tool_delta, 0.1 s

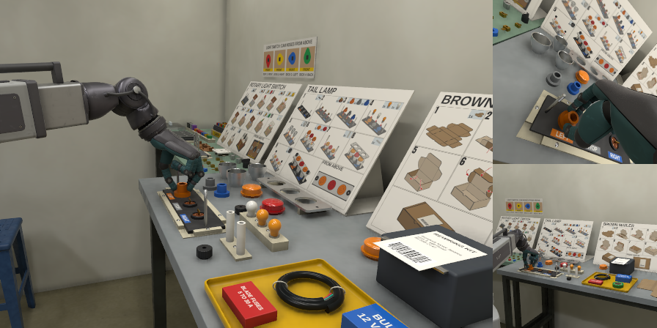R -140 247 820, 1 100 1, 98 -1 21, 20, tips 16 28 122, 24 63 123, 7 63 122, -7 28 65, -17 31 55. Base. Camera 282, 1 23 97, 100 -3 0

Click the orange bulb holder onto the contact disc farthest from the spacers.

R500501486500500500516t499491500i500510500m500511500r499501505l500500508 B500500500
